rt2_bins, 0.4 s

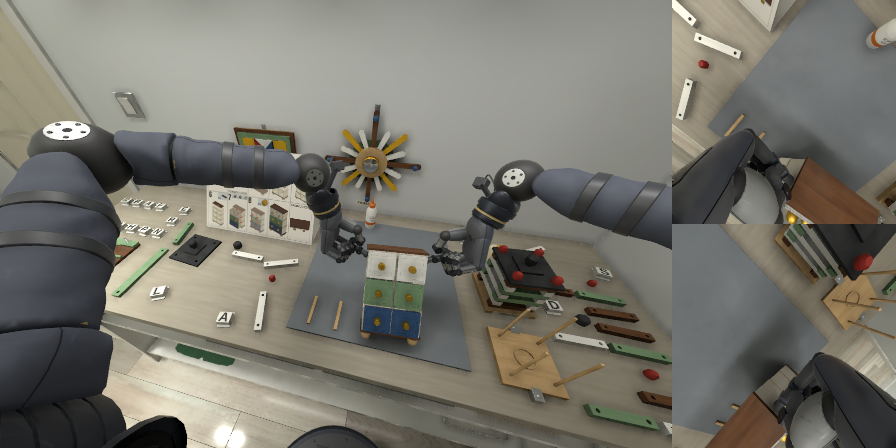R 494 -115 186, -22 83 -51, -21 -55 -81, 0, tips 21 44 80, 17 48 124, 6 44 75, -10 40 66, -22 38 60. L 484 31 185, -13 -85 -51, -8 -50 86, 0, tips 21 -44 80, 17 -50 125, 6 -44 74, -10 -40 66, -23 -38 59. Base. Head 13 42. Camera 133 19 581, 73 17 -66, 22 -98 0

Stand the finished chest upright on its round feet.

0 85 125 139 128 128 128 255 128 128 128 128 128 128 128 128 128 128 128 128 128 128 128 85 126 139 128 128 128 255 128 128 128 128 129 128 128 128 128 128 128 128 128 128 128 128 128 128 128 128
